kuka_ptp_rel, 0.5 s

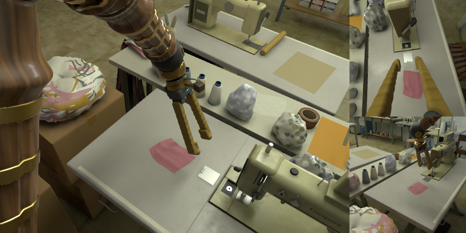R joints -15 21 115 -33 56 126, 709 33 928, 0 -47 -88, -100 0 0, 58. Camera 197 -171 1615, 59 36 -73, 57 -82 6

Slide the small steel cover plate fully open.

PTP_REL {A1 -0.08, A2 0.02, A3 -0.01, A4 -0.09, A5 0.00, A6 0.12}
GRIP(119.9)
